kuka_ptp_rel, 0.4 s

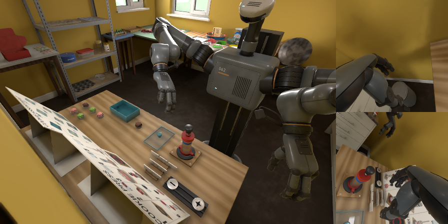R joints 125 101 -110 140 107 -36 -8, 481 -138 248, 23 3 -97, 43 89 13, 70, tips 17 3 124, 28 90 125, 6 90 125, -13 40 66. L joints 125 102 -113 122 -108 79 -96, 499 315 223, 9 1 -100, -75 -65 -7, 69, tips 17 -4 124, 27 -89 125, 6 -89 125, -13 -40 67. Torso joints 572. Base. Camera 893 229 647, -60 -51 -62, -66 75 2

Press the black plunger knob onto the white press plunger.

R: PTP_REL {A1 -1.69, A2 4.01, A3 0.15, A4 -0.91, A5 2.51, A6 -0.76, A7 -6.69}
L: PTP_REL {A1 0.03, A2 -0.05, A3 0.02, A4 0.04, A5 0.01, A6 0.06, A7 0.06}
L: GRIP(68.7)
